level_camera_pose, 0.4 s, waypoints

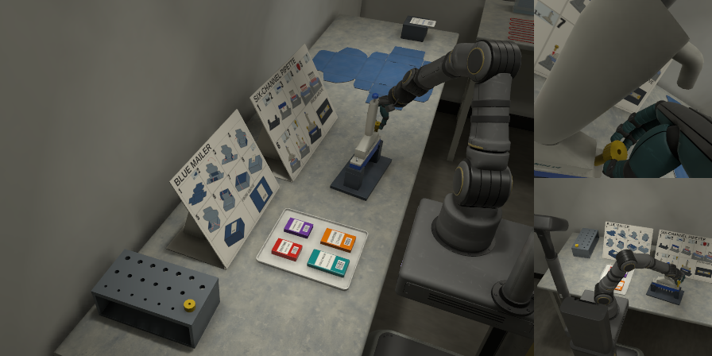R 355 838 1308, 0 100 -1, -53 1 85, 18, tips 11 23 104, 20 54 105, 4 54 105. Base. Camera 991, 1 63 78, 100 -2 0
R589709577500600499447501585018t500500500i500500500m500500500 B500500500

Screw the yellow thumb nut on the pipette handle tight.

R589709577501600500402501520028t500494500i500507500m500506500
